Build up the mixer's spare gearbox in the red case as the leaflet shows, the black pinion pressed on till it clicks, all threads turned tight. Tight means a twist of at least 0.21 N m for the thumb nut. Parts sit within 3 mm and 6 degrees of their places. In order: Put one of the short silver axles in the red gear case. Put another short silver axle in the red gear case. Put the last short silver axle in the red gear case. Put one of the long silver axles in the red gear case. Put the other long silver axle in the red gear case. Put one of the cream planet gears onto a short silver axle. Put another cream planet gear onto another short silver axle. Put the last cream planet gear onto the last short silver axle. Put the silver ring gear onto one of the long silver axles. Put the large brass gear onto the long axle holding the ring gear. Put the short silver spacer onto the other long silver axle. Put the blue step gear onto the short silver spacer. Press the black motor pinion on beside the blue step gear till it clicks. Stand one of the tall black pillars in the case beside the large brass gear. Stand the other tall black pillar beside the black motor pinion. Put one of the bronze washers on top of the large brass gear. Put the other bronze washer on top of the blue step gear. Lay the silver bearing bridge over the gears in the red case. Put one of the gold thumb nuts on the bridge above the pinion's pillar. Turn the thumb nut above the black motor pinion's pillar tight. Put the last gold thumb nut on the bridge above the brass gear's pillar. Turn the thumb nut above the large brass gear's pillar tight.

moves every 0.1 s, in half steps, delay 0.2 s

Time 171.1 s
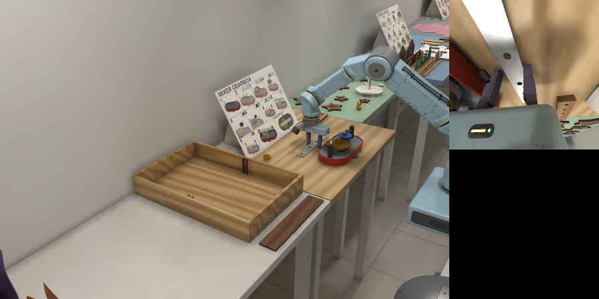C527 R581714668500600500420500561037e630616622

hold
hold
hold
hold
hold
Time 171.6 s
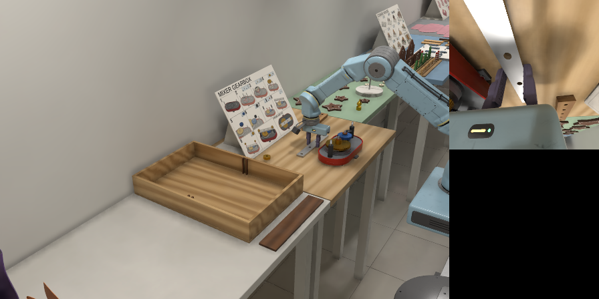C527 R581714668500600500420500560029e630616623

hold
hold
R500482500
R502460499
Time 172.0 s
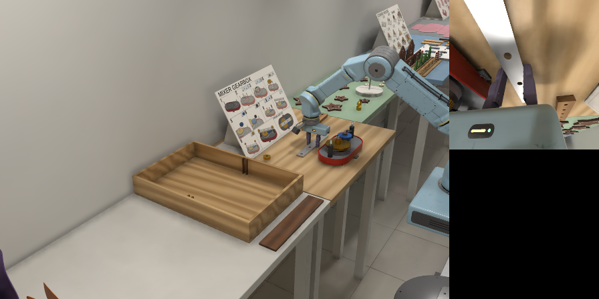C527 R581714668500600500420500560029e630616623

R504432495
R509412492500502500500
R520402483
R536406474
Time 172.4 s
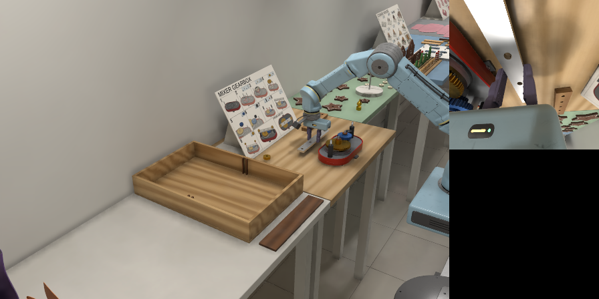C527 R581704667500600500420500560029e634609619

R555432459
R571460447
R577480441500500500500
R570496445
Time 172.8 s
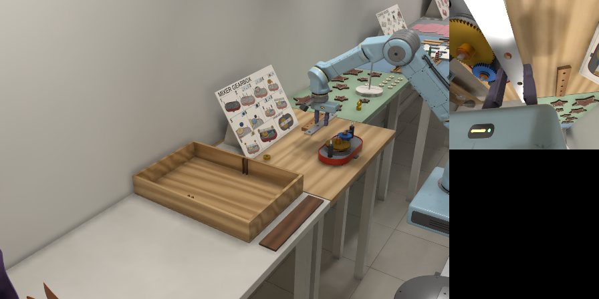C527 R591686660500600500420500560029e647595611

R550510462
R527516479
R511512491
hold
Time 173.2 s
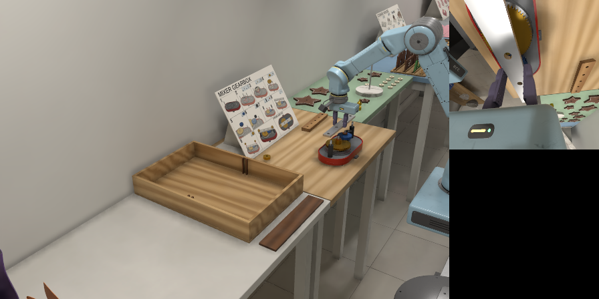C527 R604686650500600500420500560029e655589606

hold
hold
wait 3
R500502500
R502506499
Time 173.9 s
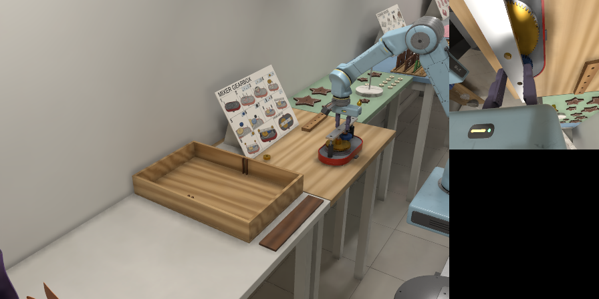C527 R605687650500600500420500560029e655589605

R502510499500498500500
R500510500
R500510500
R500510500
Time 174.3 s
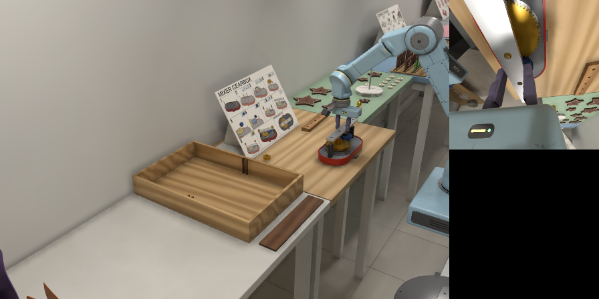C527 R605689650500600500420500560029e654590606

R500510500
R500510500
R500510500
R500510500
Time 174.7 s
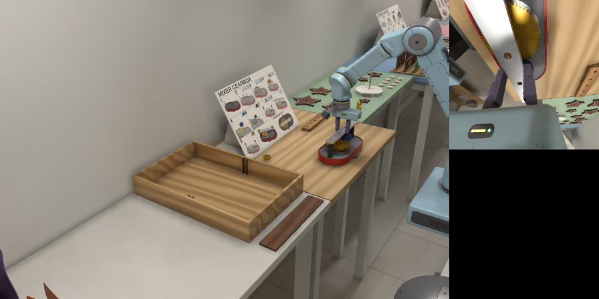C527 R605691650500600500420500560029e653590606

R500510500
R500510500
R500508500
hold
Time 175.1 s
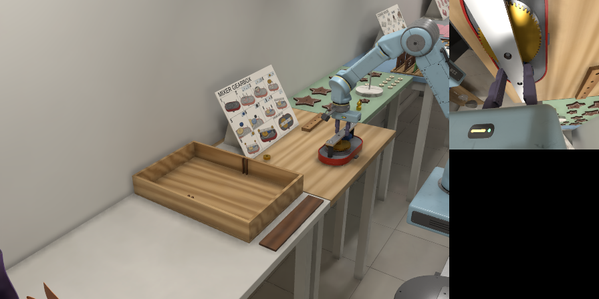C527 R605694650500600500420500560029e652591607

hold
R500502500500500500510
R500502500500500500506
hold
hold
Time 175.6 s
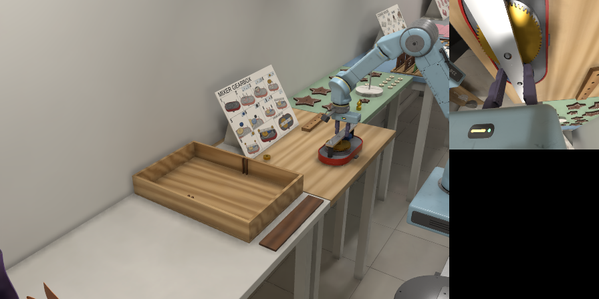C527 R605694650500600500420500560033e652591607

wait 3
R498496501
R498482501
R496470500500496500503
R477470497500478500500
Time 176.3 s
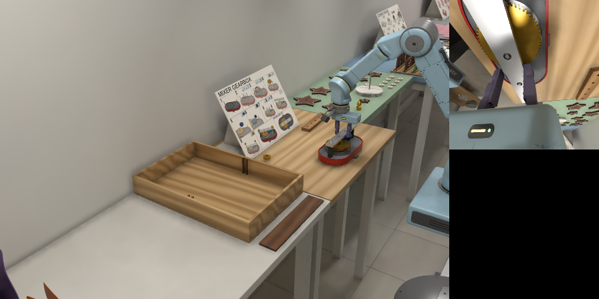C527 R604694650500600500420500560035e652591607

R454478492500458500500
R428490488499442498500
R412496484500432500500
R407502483500428500500
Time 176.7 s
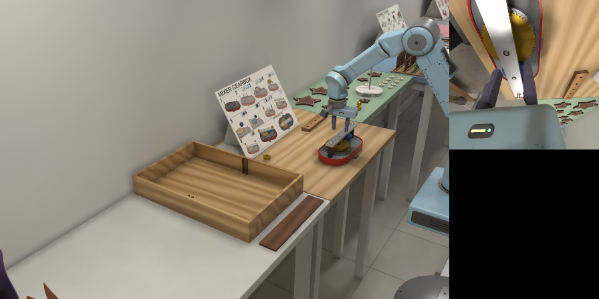C527 R597688649500600500408500540038e650593608

R407500483500424500500
R405500484500424500500
R404502482500426500500
R406504481500426500500
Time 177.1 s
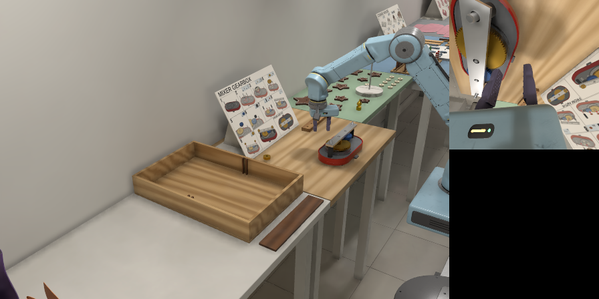C527 R577688645501600500401501485038e640601612

R407508483498426501500
R405514484499424503500
R408522484501426502500
R414534483500426500500
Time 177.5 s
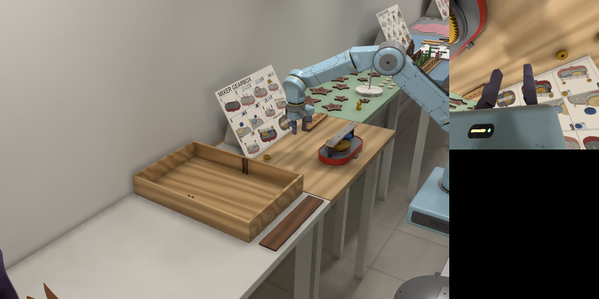C527 R556689641501600500425501434038e627615615

R420550486500426500500
R438562490501430502500
R458566492499436503500
R479554496498454501500
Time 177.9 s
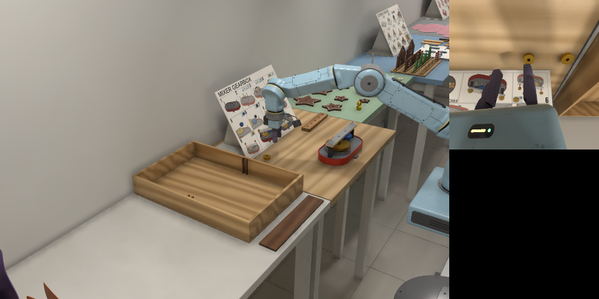C527 R538697638501600500472501404038e615636617

R493536500500472500500
R499516498501486502500
R500506500
hold
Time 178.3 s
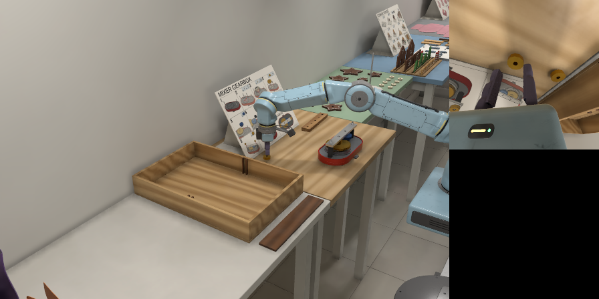C527 R534707637500600500502500400038e612643618

hold
R500498500
hold
hold
